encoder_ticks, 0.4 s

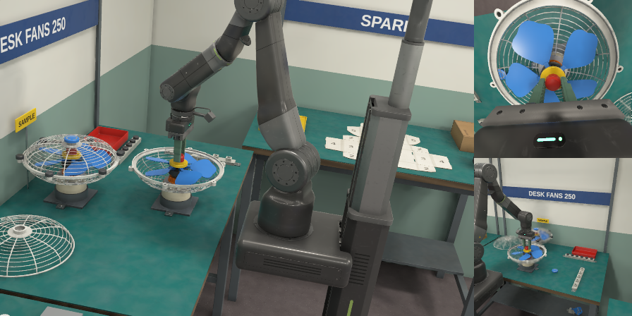R joints 17 28 106 0 46 167, 407 -175 167, 0 0 -100, 7 100 0, 30. Torso joints 491. Base. Camera 60 1419 865, 10 -92 -39, -98 -15 12
2241,2363,3253,2044,2576,3948,30,491,0,0,2048

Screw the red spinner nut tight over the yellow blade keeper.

2242,2366,3252,2045,2576,3938,40,491,0,0,2048
